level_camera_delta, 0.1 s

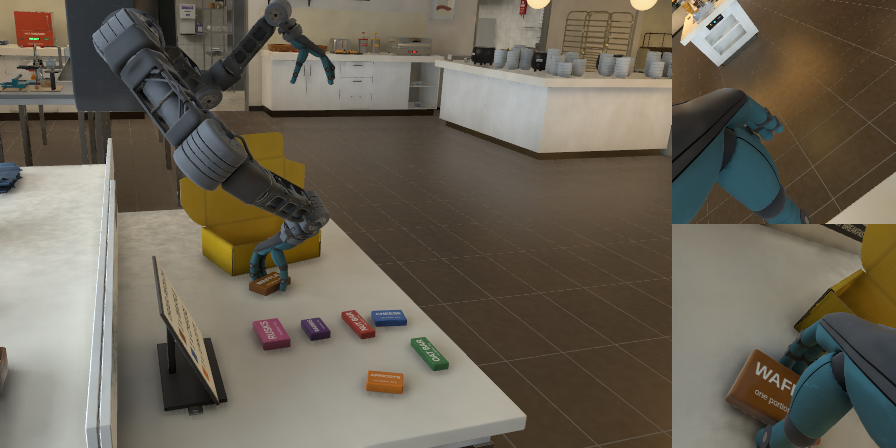R -136 620 1393, 0 100 -1, -82 1 57, 67, tips 15 6 125, 21 88 126, 4 88 125, -12 88 122. L -66 196 1967, 0 100 0, -98 0 -19, 96, tips 15 12 123, 21 -106 124, 4 -106 125, -13 -107 122. Base. Camera 636, 1 32 95, 100 -4 0

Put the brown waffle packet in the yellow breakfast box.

R500502500500500500493t500504500i500496500m500495500r500495500 L500500500 B500500500
